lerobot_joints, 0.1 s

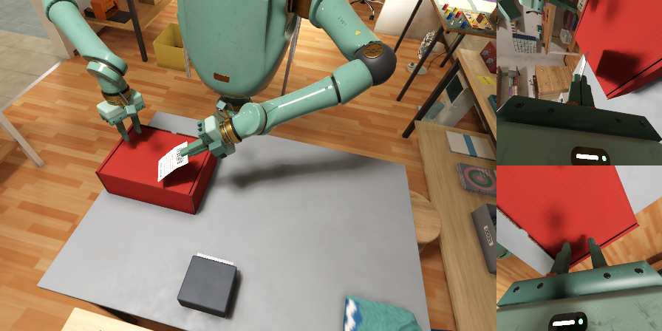R joints 96 33 -110 98 109 -79 15, 479 -149 178, 5 4 -100, 95 -30 4, 33. L joints 92 43 -117 106 17 -6 -23, 519 61 225, 44 -76 -49, -24 43 -87, 0. Torso joints 382. Base. Camera 917 349 784, -60 -17 -79, -35 94 6
{"right_j1.pos": 96.1, "right_j2.pos": 33.4, "right_j3.pos": -110.2, "right_j4.pos": 98.1, "right_j5.pos": 108.8, "right_j6.pos": -79.4, "right_j7.pos": 15.4, "right_grip.pos": 30, "left_j1.pos": 92.0, "left_j2.pos": 43.4, "left_j3.pos": -116.7, "left_j4.pos": 105.6, "left_j5.pos": 17.1, "left_j6.pos": -6.1, "left_j7.pos": -22.7, "left_grip.pos": 0, "t1.pos": 382.0, "forward.pos": 0.0, "left.pos": 0.0, "turn_left.pos": 0.0}

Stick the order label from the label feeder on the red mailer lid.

{"right_j1.pos": 95.4, "right_j2.pos": 32.9, "right_j3.pos": -109.3, "right_j4.pos": 95.5, "right_j5.pos": 110.4, "right_j6.pos": -81.1, "right_j7.pos": 7.3, "right_grip.pos": 30, "left_j1.pos": 95.3, "left_j2.pos": 38.9, "left_j3.pos": -121.1, "left_j4.pos": 103.1, "left_j5.pos": 15.9, "left_j6.pos": 1.5, "left_j7.pos": -25.0, "left_grip.pos": 0, "t1.pos": 382.1, "forward.pos": 0.0, "left.pos": -0.2, "turn_left.pos": 0.0}
